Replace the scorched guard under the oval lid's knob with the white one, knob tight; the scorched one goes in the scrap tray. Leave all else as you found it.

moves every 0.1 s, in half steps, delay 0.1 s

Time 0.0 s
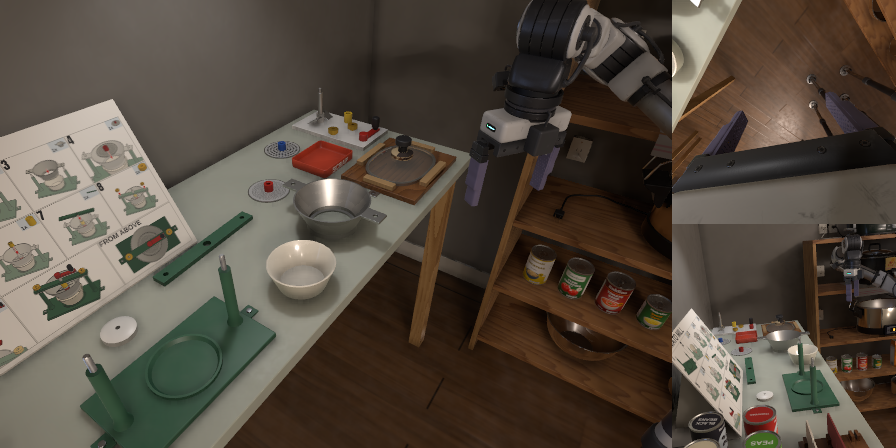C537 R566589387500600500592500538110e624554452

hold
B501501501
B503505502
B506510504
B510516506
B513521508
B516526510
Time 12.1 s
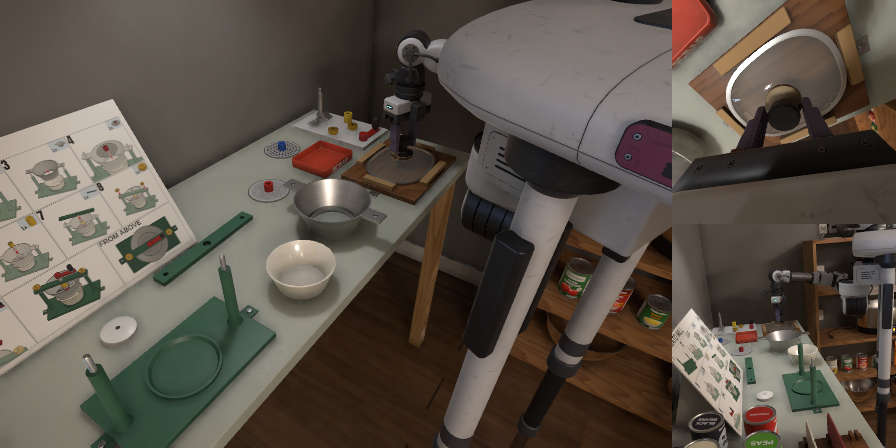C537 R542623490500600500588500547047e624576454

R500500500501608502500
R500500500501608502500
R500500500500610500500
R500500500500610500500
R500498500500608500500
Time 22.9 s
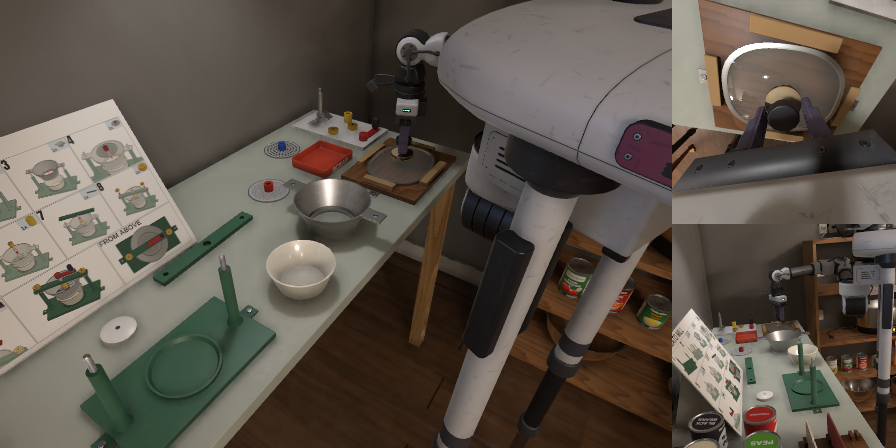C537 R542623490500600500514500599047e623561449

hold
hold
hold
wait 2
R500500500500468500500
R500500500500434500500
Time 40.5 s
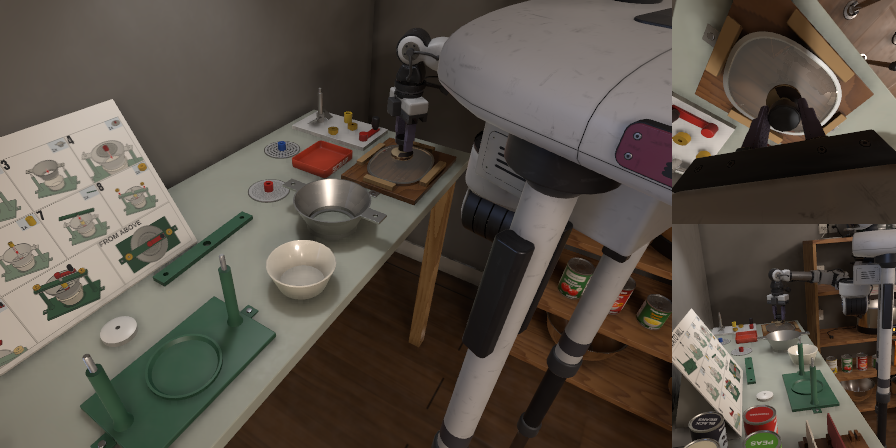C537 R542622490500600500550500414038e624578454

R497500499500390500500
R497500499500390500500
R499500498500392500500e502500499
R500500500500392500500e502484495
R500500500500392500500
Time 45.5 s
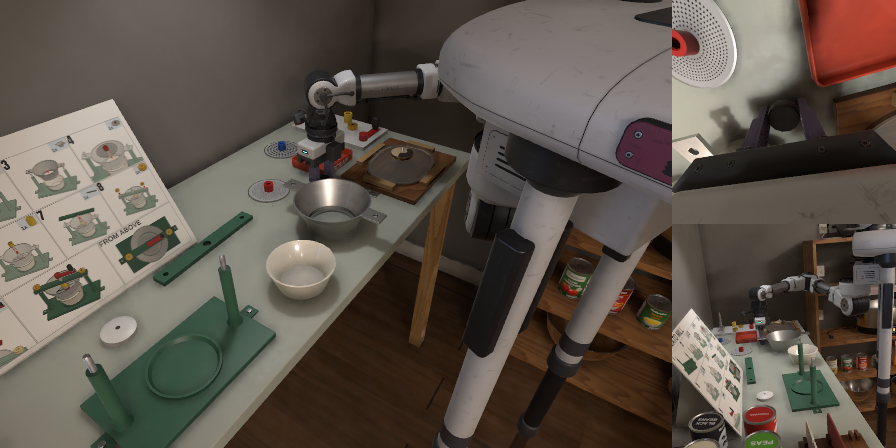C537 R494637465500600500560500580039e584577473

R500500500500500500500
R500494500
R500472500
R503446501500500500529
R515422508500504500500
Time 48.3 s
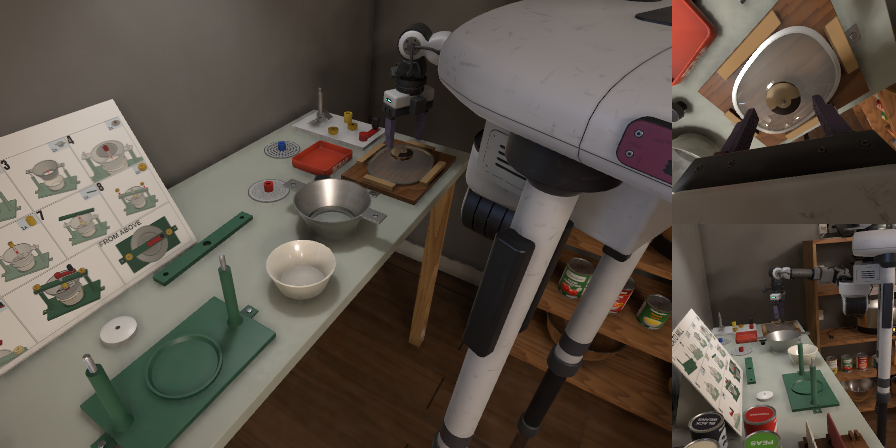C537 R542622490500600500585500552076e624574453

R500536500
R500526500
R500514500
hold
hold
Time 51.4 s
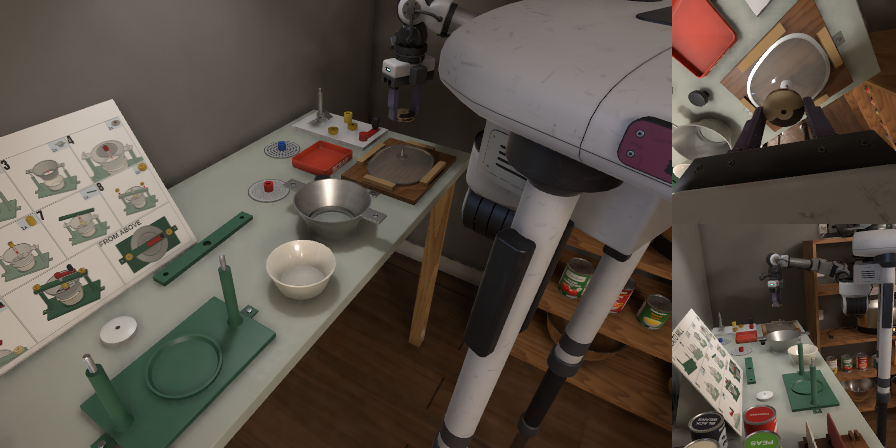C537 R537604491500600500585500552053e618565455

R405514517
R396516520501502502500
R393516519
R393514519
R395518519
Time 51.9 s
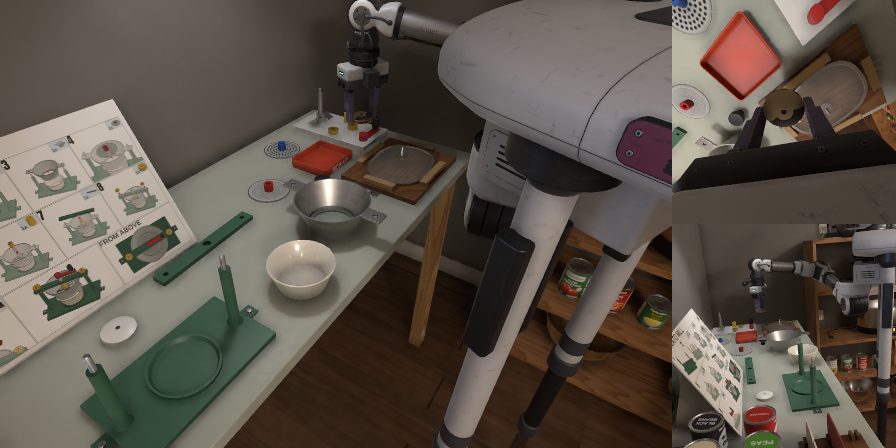C537 R510608496500600500586500551053e594565467

R404536518
R416554516
R446574512e458530515
R474586507e483532511
R493574504e502532508
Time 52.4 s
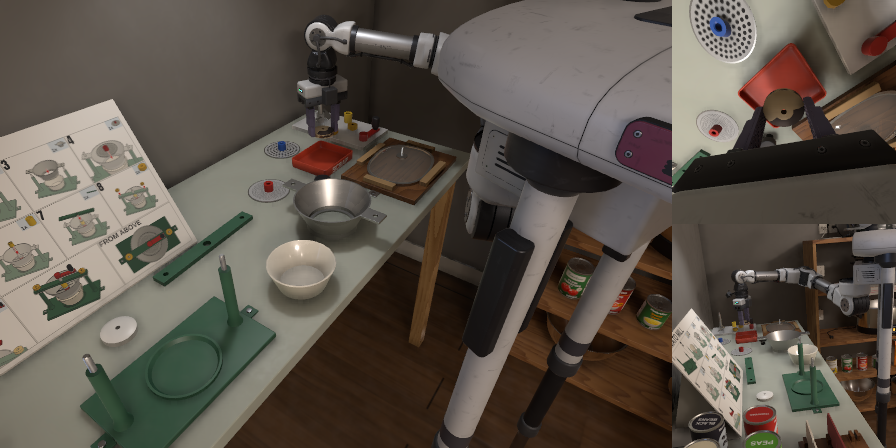C537 R492623499500600500586500551053e578571472

R498552501
R500526500
hold
hold
hold
R500502500
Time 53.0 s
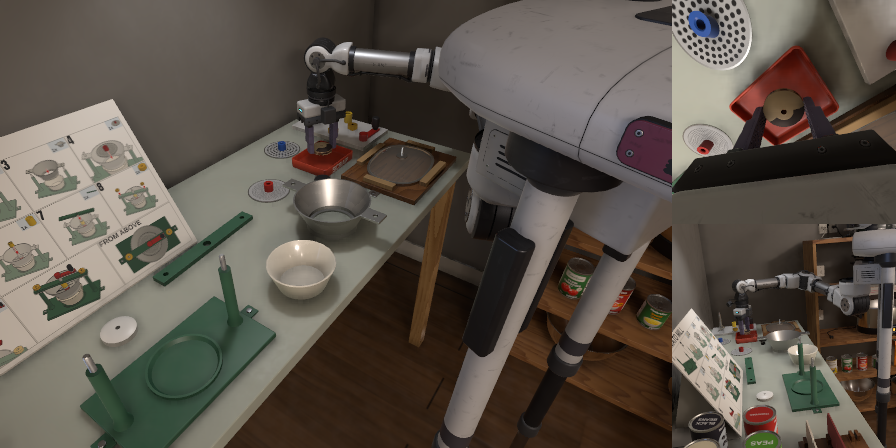C537 R492630499500600500586500551053e579574473

R500504500
R500508500
R500508500
R500510500
R500510500
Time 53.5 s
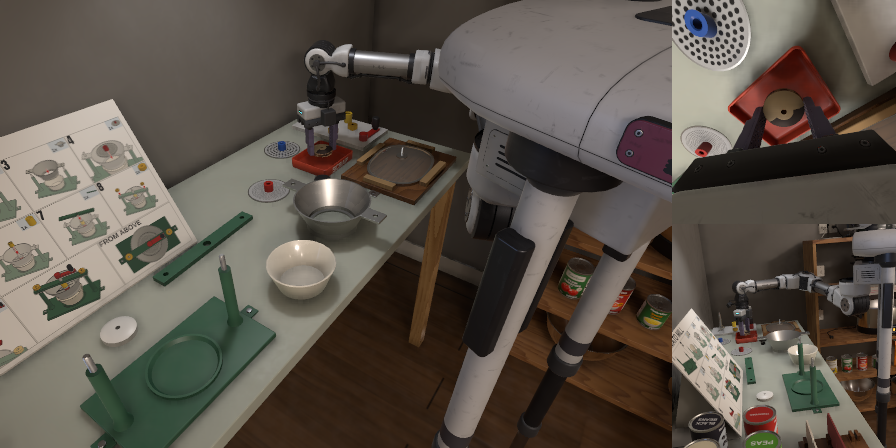C537 R492632499500600500586500551053e579575473

R500510500
R502510499
R502510499
R500508500
R500508500
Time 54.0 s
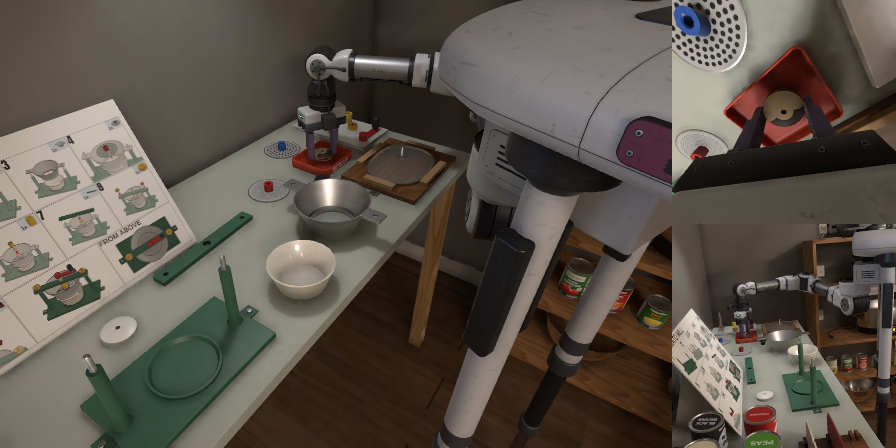C537 R492635499500600500586500551053e579576474

R500510500
R500510500
R500510500
R500510500
R501510502
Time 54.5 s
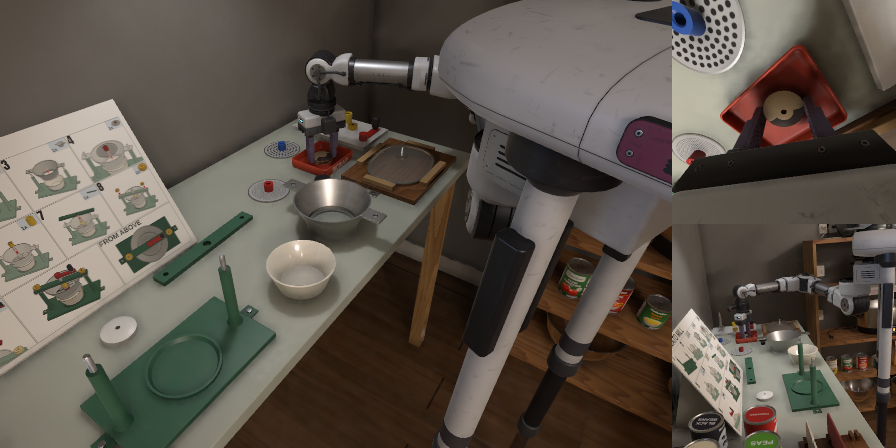C537 R492638499500600500586500552053e579578474

R501510502
R500500500
hold
hold
hold
hold
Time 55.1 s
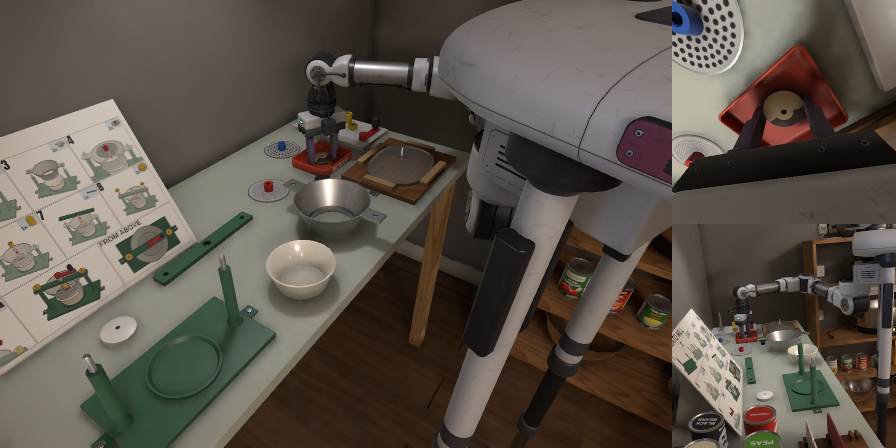C537 R492638499500600500586500551053e579578474

hold
R500500500500500500511
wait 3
R500496500
R500474500
R500444500
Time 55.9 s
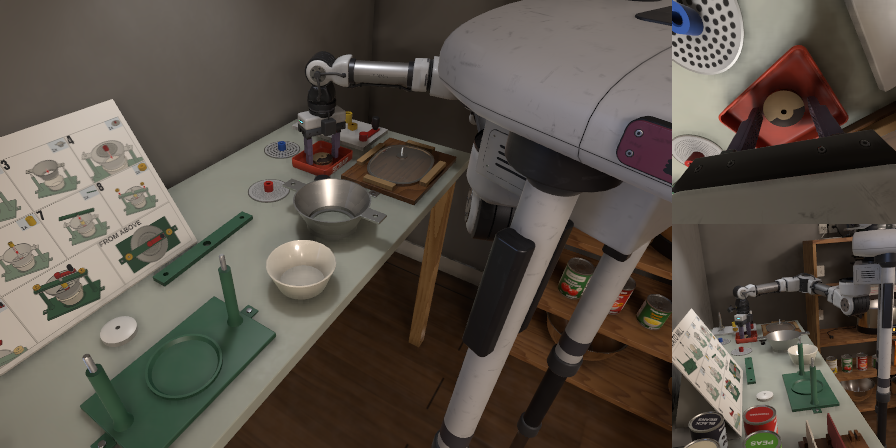C537 R492637499500600500586500552064e579577474

R498416496
R494400488500500500512
R483406466
R469422440500496500500
R455454417499494498500
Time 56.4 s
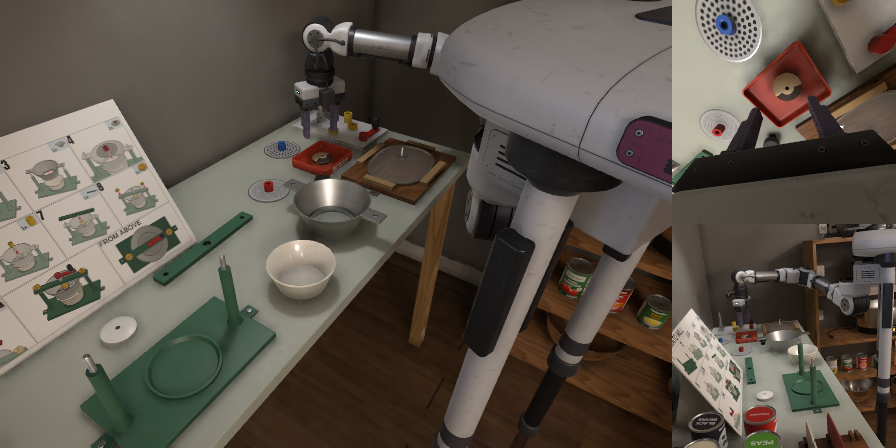C537 R490615495500600501586500552076e576566471

R449482405499494498500
R446498400498494501500
R446500400498494501500
R448500399500494500500
R448500399500494500500
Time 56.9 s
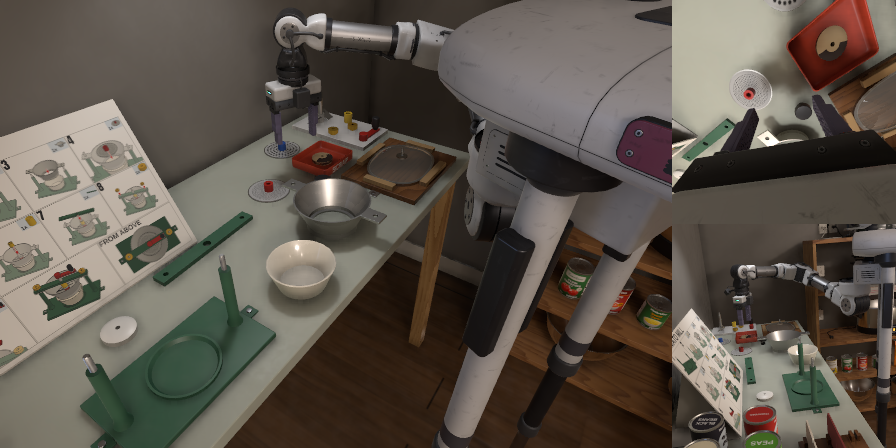C537 R476610469500600500583500556076e564562470

R448500399498494501500
R446500400498494501500
R446500400500494500500
R446500400500494500500
R448500399498494501500e421502478
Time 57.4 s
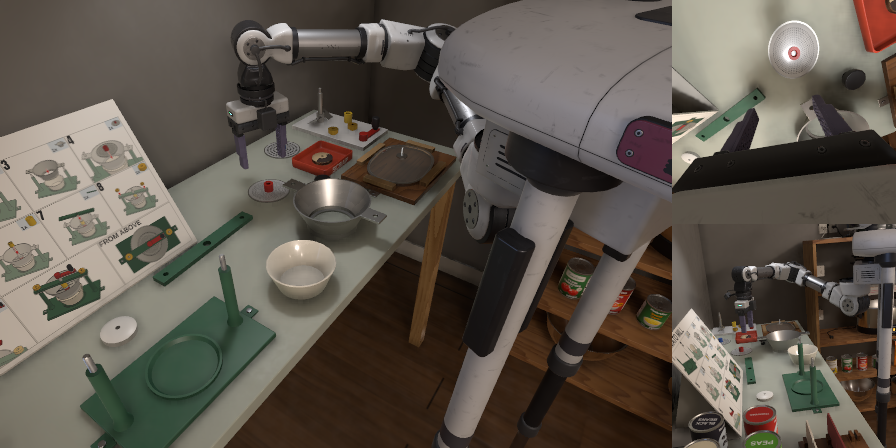C537 R461610443500600501579500561076e546559467

R448500399498494501500e416518478
R446500400500494500500e415514470
R446500400500494500500
R448500399500492500500
R448500399498492501500
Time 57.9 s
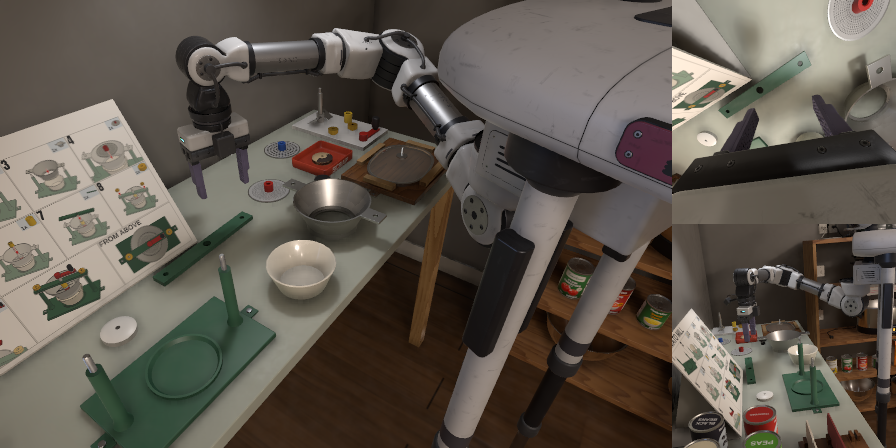C537 R447610416500600500576499565076e523561458

R446500400498494501500
R446500400499494503500
R446498400501494502500
R448498399500494500500
R448500399498494501500
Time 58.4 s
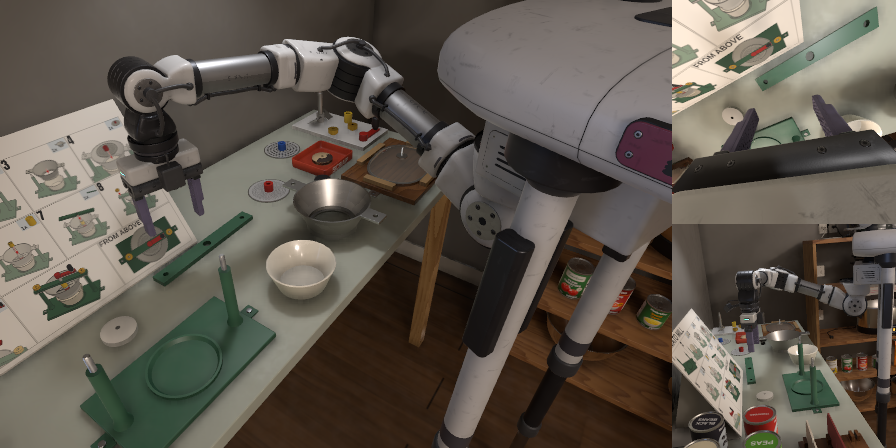C537 R432610389500600500572499570076e502561440

R447500401499494503500
R447504401501494502500
R450516404500494500500
R461546430
R476574458498498501500
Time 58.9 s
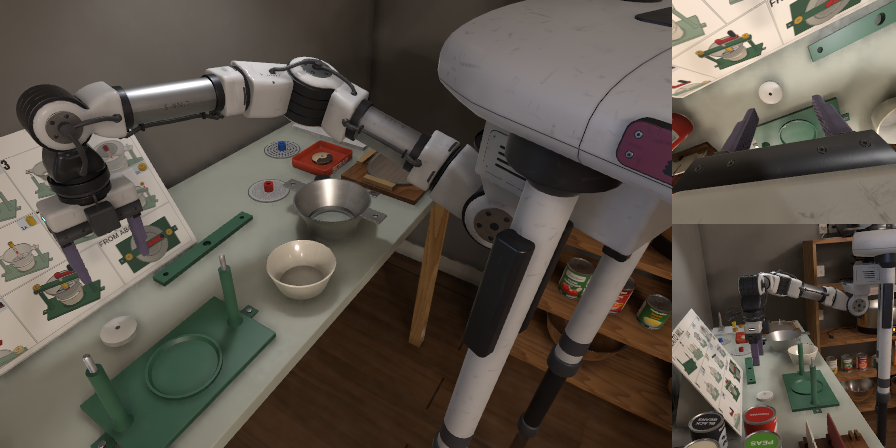C537 R418613363501600500568499573076e488565418

R489574483
R495554496
R498528501
hold
hold
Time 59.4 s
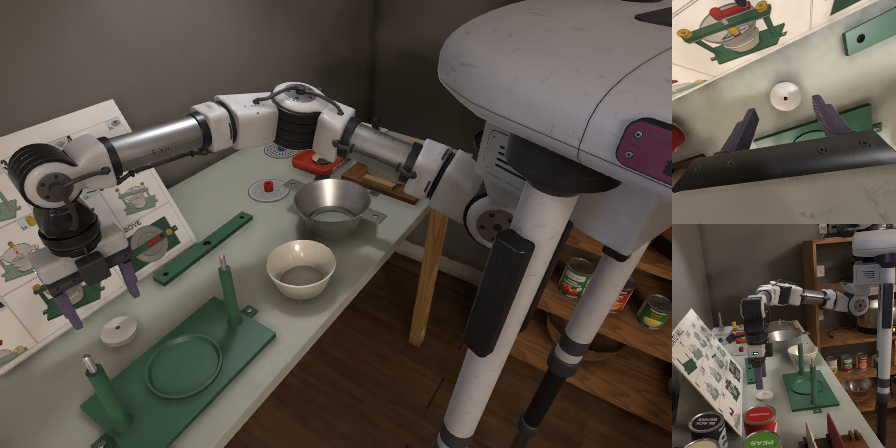C537 R416627360500600500568500574076e486571418

hold
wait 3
R505516497
R509534495
R507546496
R503544501
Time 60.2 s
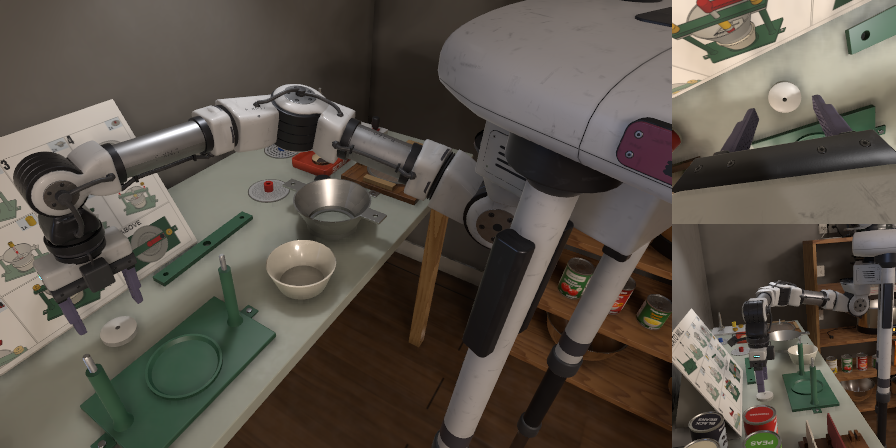C537 R417631359500600500568500574076e485574419

R501538502
R500530500
R500518500
R500506500
hold
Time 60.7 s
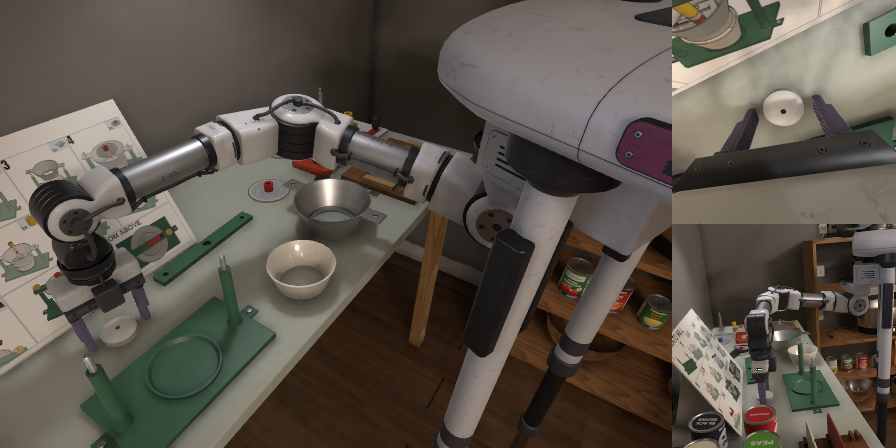C537 R417639359500600500568500574076e485577420

R500498500501500502466
hold
R500500500
hold
hold
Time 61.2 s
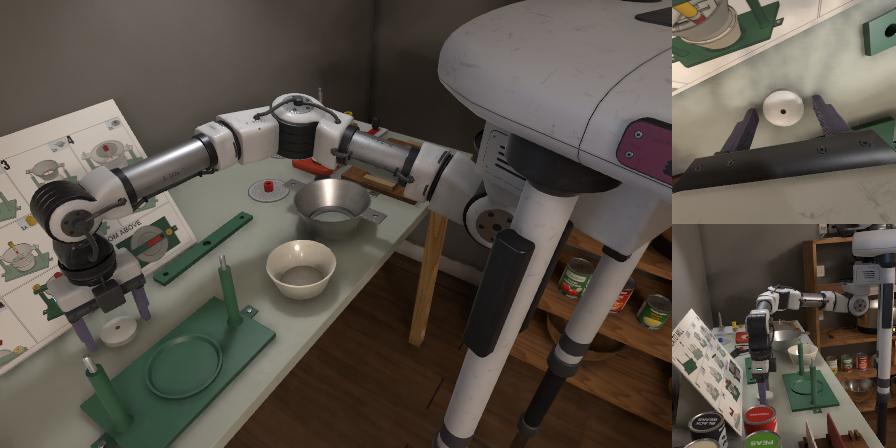C537 R417639359500600500568500574062e485577420

hold
hold
hold
R500474500
R500446500
R502416499
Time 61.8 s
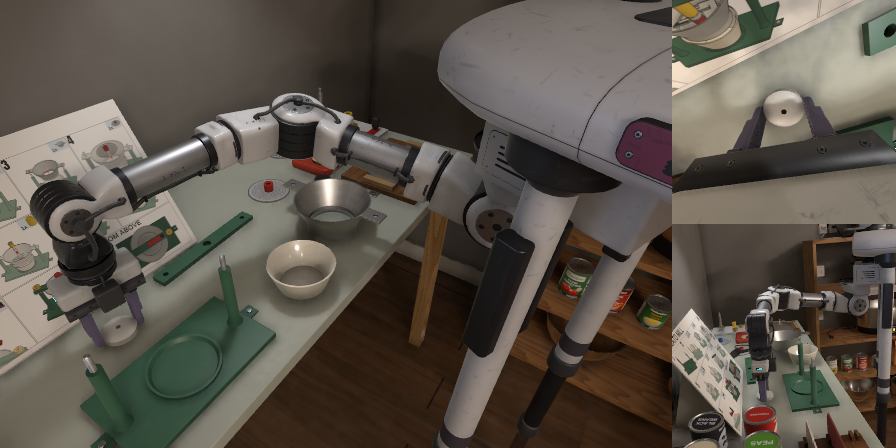C537 R417635359499600500568500574053e486574419

R502402499
R506392503
R515396512
R534414534499502498500
R552438557e544456558
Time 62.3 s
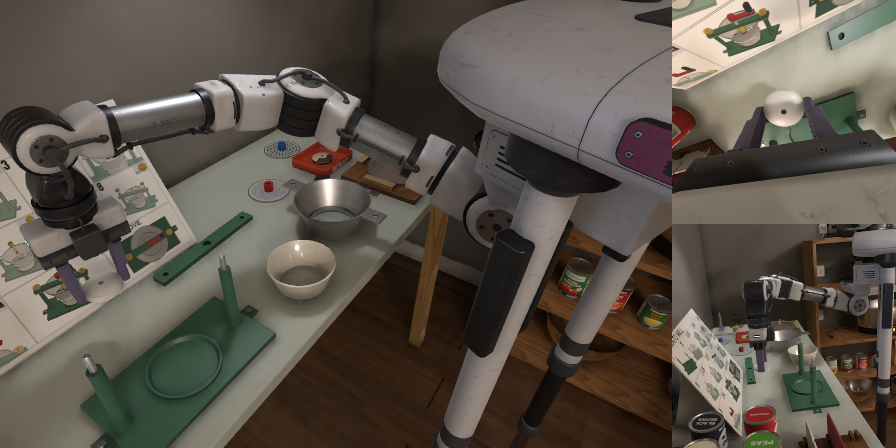C537 R420609361499600500568500574053e490562420

R567466573502504499500e555468580
R574488579502506499500e564480589
R576500582499506498500
R576502582499506498500
R576502582501504497500
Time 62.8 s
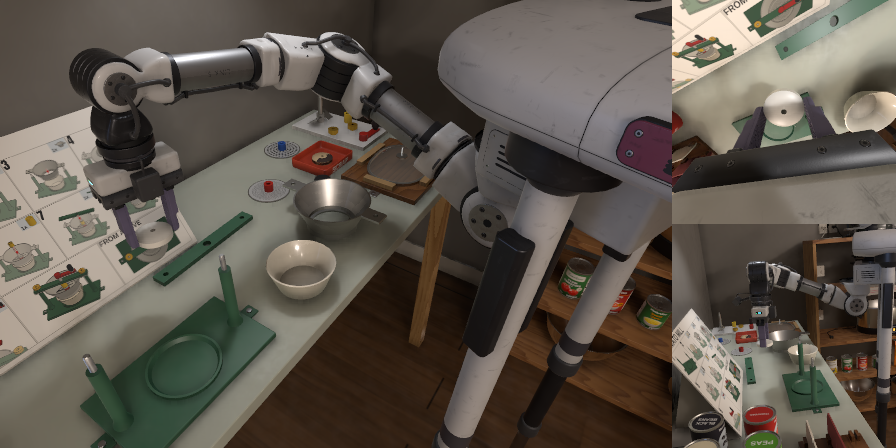C537 R438603381499600500571501571053e508556443

R576502582501504497500
R576504582499506498500
R576504582499506498500
R576502582501506497500
R576502582
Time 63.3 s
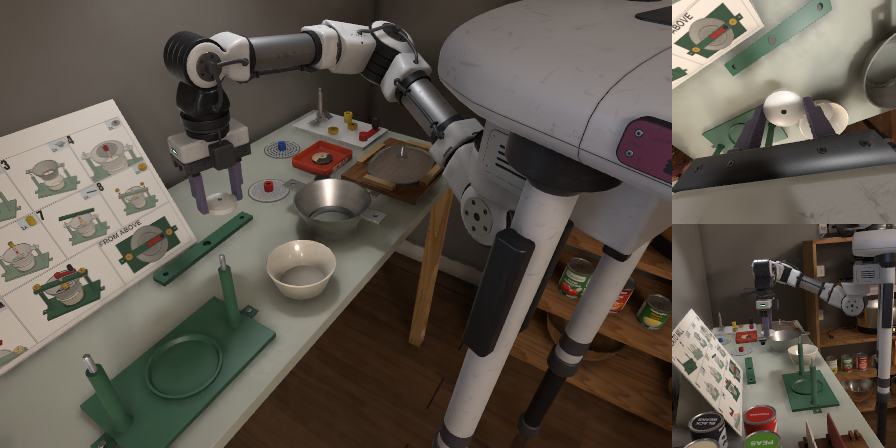C537 R458603402499600500574501567053e531557460

R575502580500504500500
R576502582500506500500
R576500582501506497500e604512532
R576500582501506497500e605514524
R575500580e605520520
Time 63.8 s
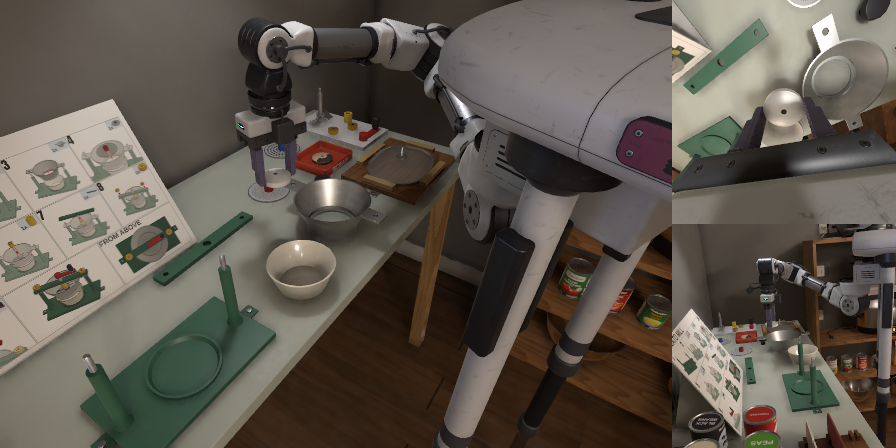C537 R479603423500600500577500564053e558561470

R575502580499504498500
R575502580499506498500
R576500582500506500500e612500489
R576500582502506499500e612492481
R575498580502506499500e599502478
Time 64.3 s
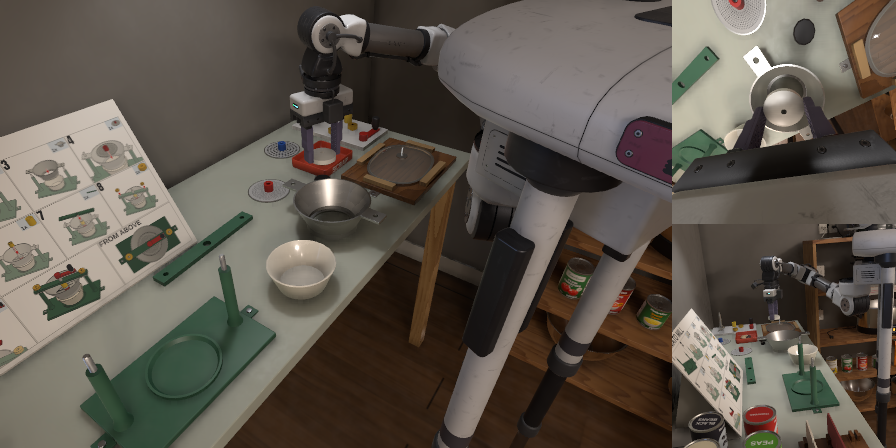C537 R499603445499600500580501560053e587565469

R575500580e595498471
R575500580500504500500e588494466
R575498580500506500500e577500467
R575500580500506500500e572492461
R576500582502506499500e561492462
